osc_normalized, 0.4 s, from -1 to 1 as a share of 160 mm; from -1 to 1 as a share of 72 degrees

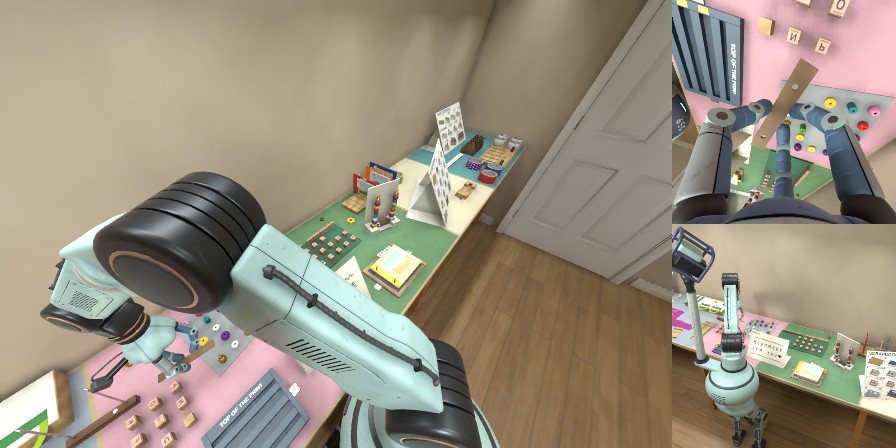R 416 266 147, -17 -12 -98, 96 -25 -13, 23, tips 0 -24 147, 12 8 147, -18 10 146. Base. Camera 28 149 741, 51 -54 -67, -73 -69 0

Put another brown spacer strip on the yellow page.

[0.170, -0.668, 0.050, 0.018, -0.002, -0.149, 0.88, 0.000, 0.000, 0.000, 0.000, 0.000, 0.000, 0.000, 0.000, 0.000, 0.000, 0.000, 0.000]
